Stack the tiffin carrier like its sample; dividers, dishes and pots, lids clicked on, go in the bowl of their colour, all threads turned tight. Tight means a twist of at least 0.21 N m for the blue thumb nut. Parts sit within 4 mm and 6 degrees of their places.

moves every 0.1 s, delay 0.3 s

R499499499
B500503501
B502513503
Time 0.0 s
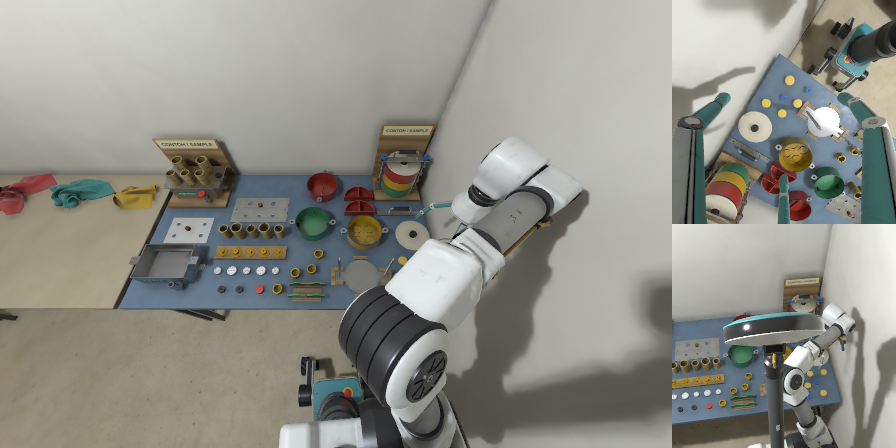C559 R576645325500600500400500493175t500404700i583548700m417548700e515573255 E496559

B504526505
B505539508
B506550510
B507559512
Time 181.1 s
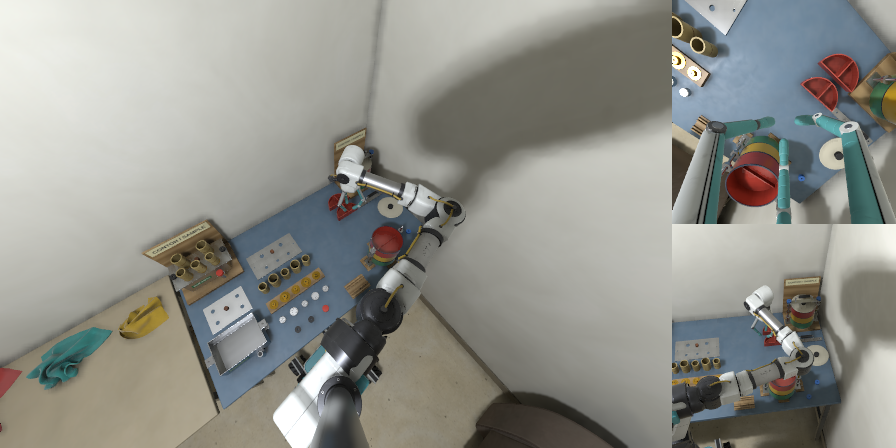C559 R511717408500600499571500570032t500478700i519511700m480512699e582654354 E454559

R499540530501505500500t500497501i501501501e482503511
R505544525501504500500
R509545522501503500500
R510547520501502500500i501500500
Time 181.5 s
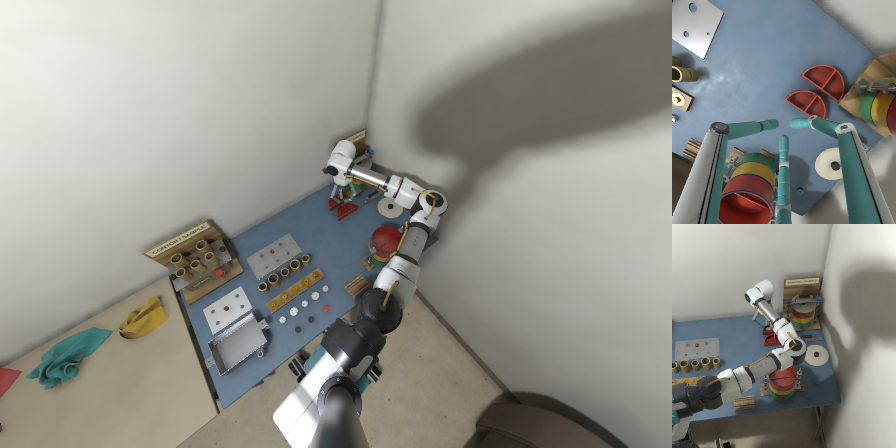C559 R506726421500600499577501564022t500483699i515509699m485509699e573655360 E454559

R510546519501502500500
R509543518501502500500
R508538516
R506529512
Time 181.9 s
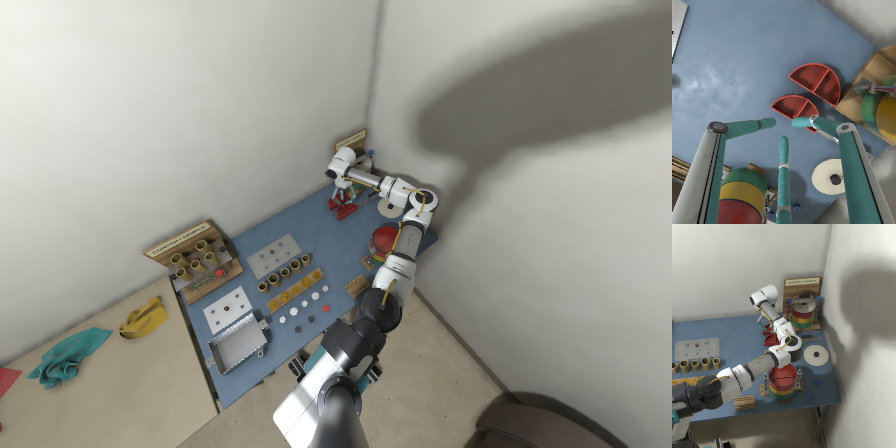C559 R508743430500600499579500561027t500480699i518510699m483510699e569658362 E454559

R505520507501501500500
R502510503
hold
hold
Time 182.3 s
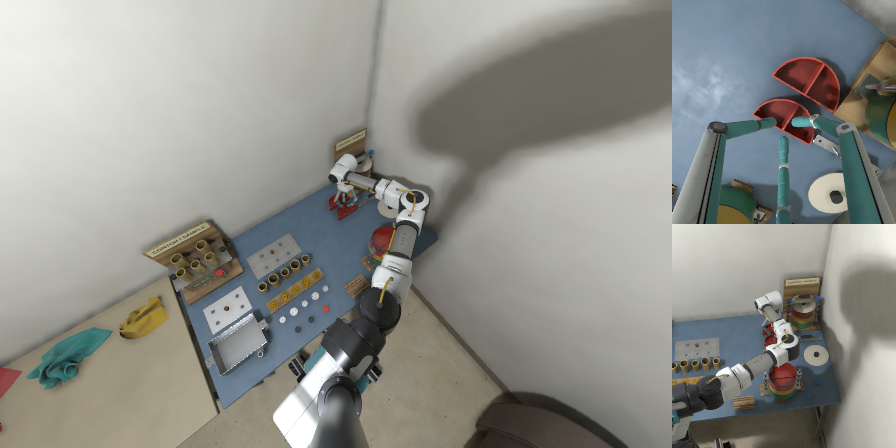C559 R511756435500600499580500560028t500480699i518510699m483510699e565661363 E454559

hold
hold
hold
hold
R501498497
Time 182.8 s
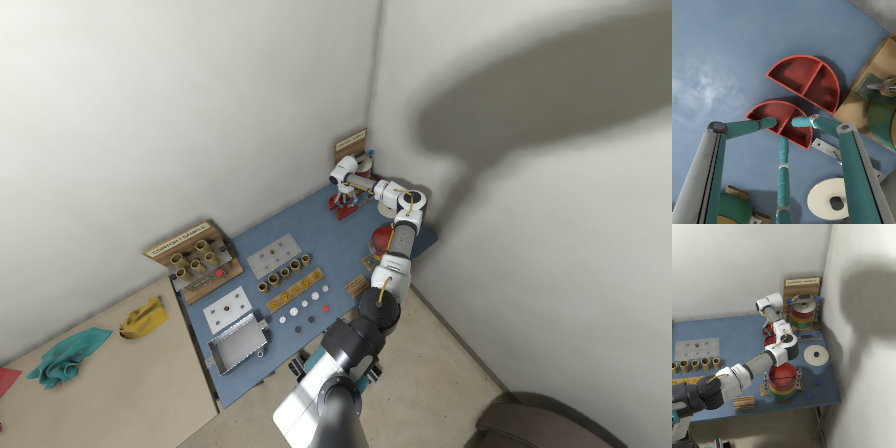C559 R511758436500600500581500559028t500480699i518510699m483510699e565662364 E454559

hold
hold
hold
hold
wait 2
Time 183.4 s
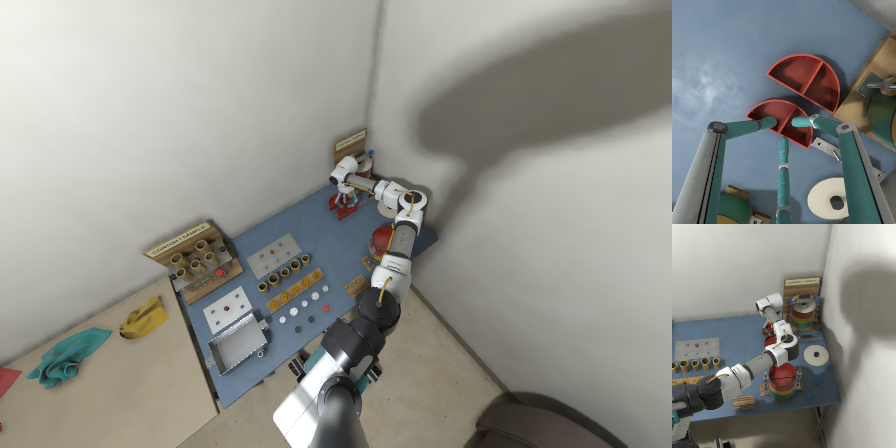C559 R512758436500600500581500559028t500480699i518510699m483510699e565662363 E454559

hold
R501504500
R502510502
R502517503500501501500
R502520503
R501519501
R501515499e492504503
R500509498e494501502
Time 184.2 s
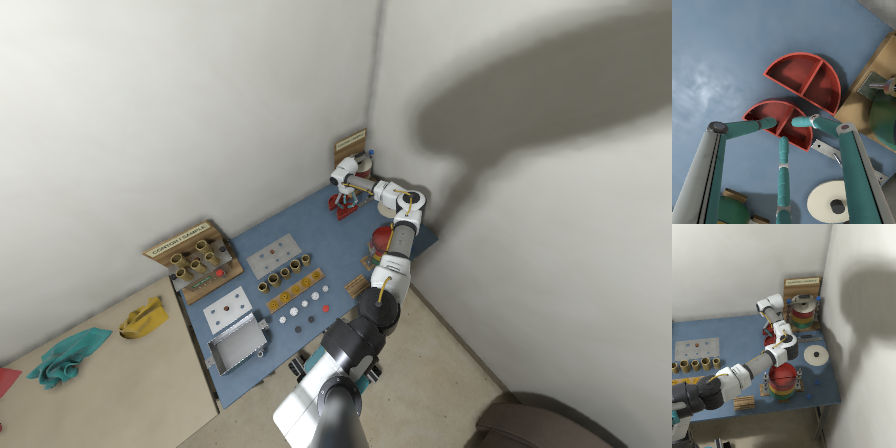C559 R512762437500600500581500558028t500480699i518510699m483510699e563663364 E454559

hold
hold
hold
Rt500503500i498499500m502499500
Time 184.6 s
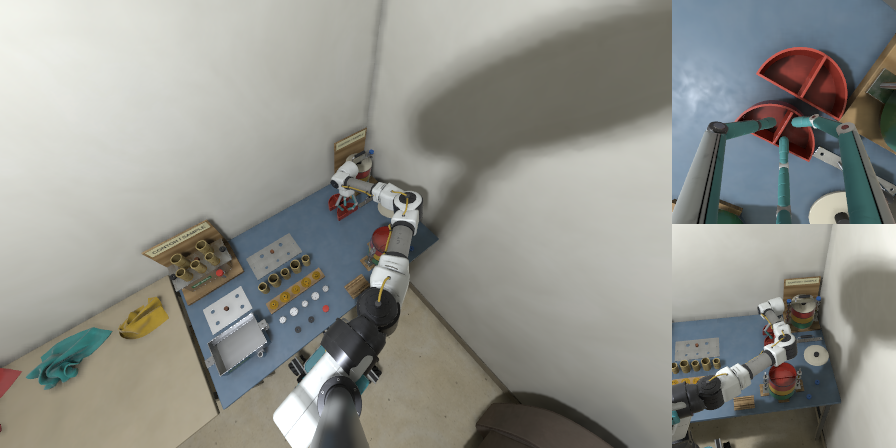C559 R513767437499600500581501558027t500480699i518510699m483510699e562664364 E454559

Rt500505500i496498500m504498500
Rt500505500
Rt500505500i496498500m503498500
Rt500505500i496498500m503498500
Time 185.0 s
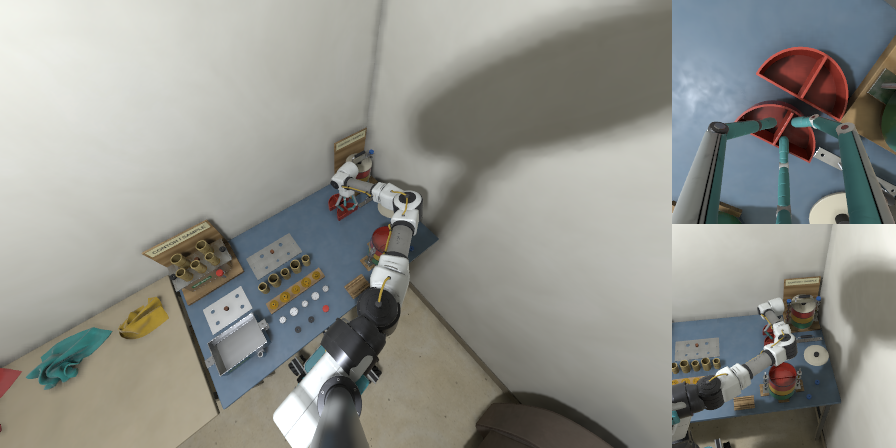C559 R512767438499600500581501558023t500483699i516509699m485509699e562664364 E454559

Rt500505500i496498500m503498500
Rt500505500i496498500m503498500
Rt500505500i496498500m503498500
Rt500501500i496498500m504498500
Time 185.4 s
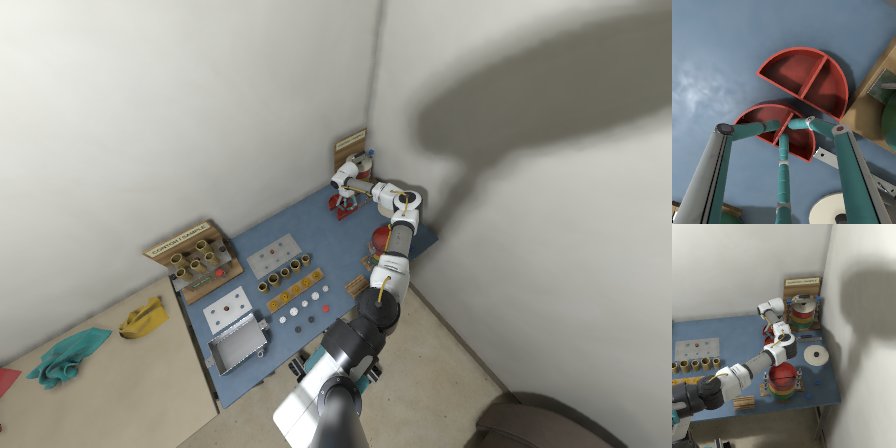C559 R512767438499600500581501558011t500489699i511506699m489506699e562664364 E454559

Rt500499500i501500500
Rm504497500
Rt500503499i498498499m501499499
Rt500511496i489493496m508494496
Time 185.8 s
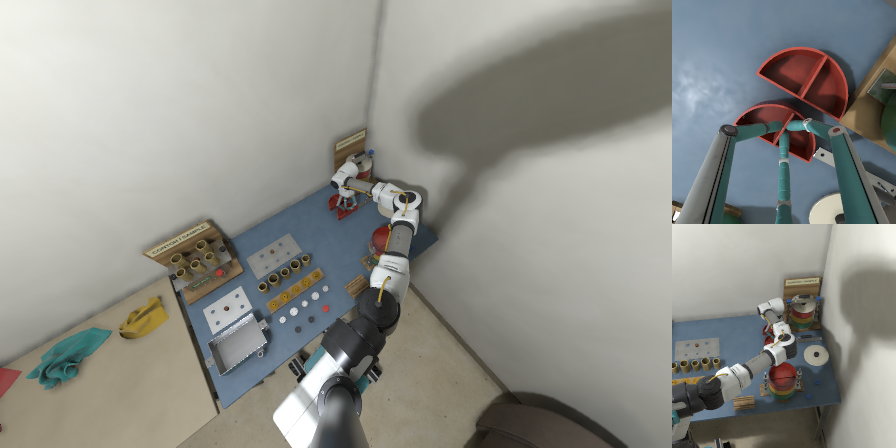C559 R512767438499600500581501558007t500490700i508506700m492505700e562664364 E454559

Rt500518493i480488491m517489491
R500497498t500521491i479486489m522486489
R500490498
R501480497t500519492i482485491m520486490
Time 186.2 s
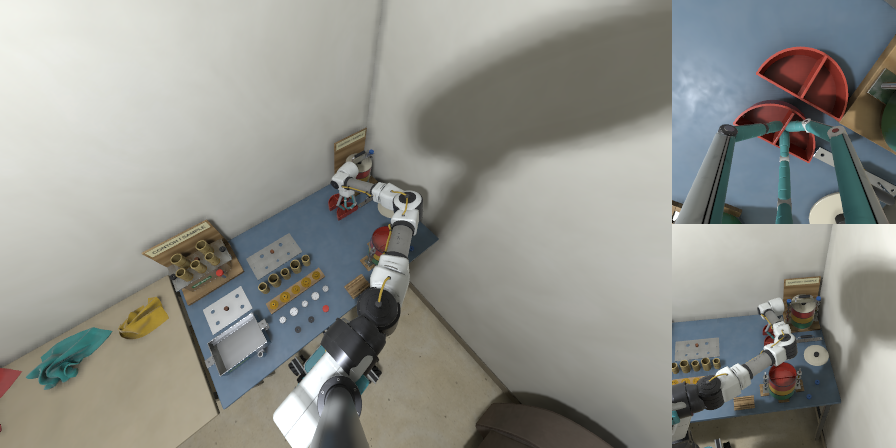C559 R512767438499600500581501558001t500492699i504505698m495504698e562664364 E454559

R505467492t500518493m519485490
R510457485
R513448480
R515443477
